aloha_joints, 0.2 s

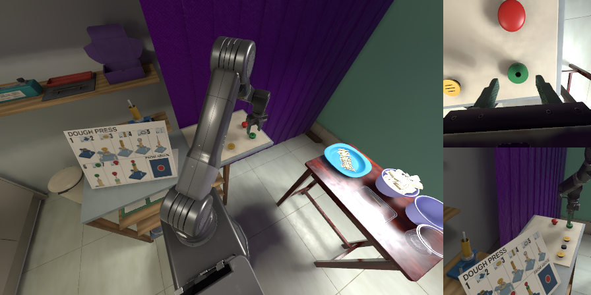R joints 50 55 71 0 54 -47, 389 -490 70, 0 1 -100, -5 -100 -1, 65. Torso joints 500. Base. Camera -101 -36 714, 56 -27 -79, -44 -90 0
[0.870, 0.960, 1.239, 0.006, 0.945, -0.820, 0.59, 0.500, 0.000, 0.000, 0.000]

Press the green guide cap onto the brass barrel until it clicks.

[0.869, 0.959, 1.241, 0.006, 0.943, -0.818, 0.59, 0.500, 0.000, 0.000, 0.000]
